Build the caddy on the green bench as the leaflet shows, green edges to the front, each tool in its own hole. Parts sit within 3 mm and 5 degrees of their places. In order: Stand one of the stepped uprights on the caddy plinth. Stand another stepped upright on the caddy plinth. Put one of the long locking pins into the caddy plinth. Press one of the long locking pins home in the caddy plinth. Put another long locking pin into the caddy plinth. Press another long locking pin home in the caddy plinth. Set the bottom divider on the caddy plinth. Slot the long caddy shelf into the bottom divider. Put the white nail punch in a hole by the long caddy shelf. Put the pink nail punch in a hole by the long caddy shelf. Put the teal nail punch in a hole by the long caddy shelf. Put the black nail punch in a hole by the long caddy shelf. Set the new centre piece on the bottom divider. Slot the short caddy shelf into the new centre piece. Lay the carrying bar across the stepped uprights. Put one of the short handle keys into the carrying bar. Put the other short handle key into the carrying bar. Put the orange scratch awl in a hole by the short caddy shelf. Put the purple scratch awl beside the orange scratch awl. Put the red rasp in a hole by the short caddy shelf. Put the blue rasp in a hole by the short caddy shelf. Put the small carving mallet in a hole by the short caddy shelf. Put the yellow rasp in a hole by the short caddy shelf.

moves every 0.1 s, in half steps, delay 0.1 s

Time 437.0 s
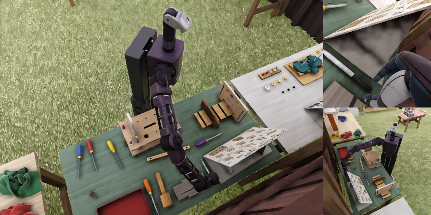C561 R568813305504600502590495544015t513520604i513559605m506537562r492534555l483532550e509736334

R519534538501500498500
R521536542
R516536535
R509532522
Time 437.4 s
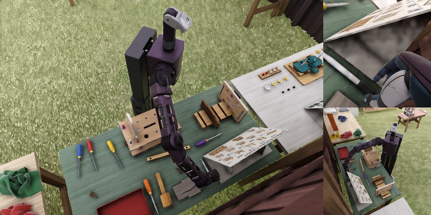C561 R572820312505600503590494544015t513520604i513559605m506537562r492534555l483532550e511740336

R504528511
R502524505
R501516503
hold
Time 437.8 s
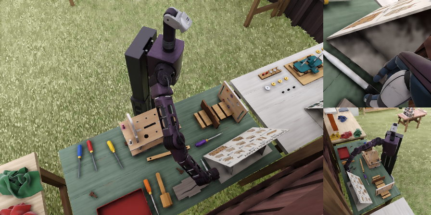C561 R573826314505600503590494544015t513520604i513559605m506537562r492534555l483532550e514744338

hold
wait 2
R498504504t499500500
R498506504
R499498502
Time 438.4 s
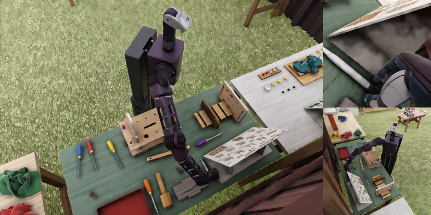C561 R573826314505600502590494544014t513521604i513559605m506537562r492534555l483532550e514744338

hold
hold
hold
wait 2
Rt500504500i499496500
